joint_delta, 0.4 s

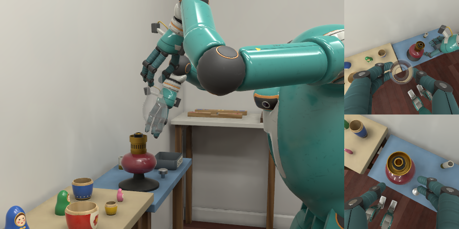R joints 63 44 -46 108 58 -91 133, 501 -103 184, 35 14 -92, 38 -92 0, 66, tips 0 -42 146, 12 41 146, -12 41 146. L joints 74 54 -30 120 -103 98 -50, 460 116 371, 45 -29 -84, -54 -84 0, 34, tips 0 26 145, 12 -25 146, -12 -26 147. Torso joints 486. Base. Camera 286 1242 441, 11 -98 -15, -99 -11 0

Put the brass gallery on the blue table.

R537472510442470545455501t500500500i500500500m500500500 L500500500500500500500485t500480493i500515495m500516495 B500500500
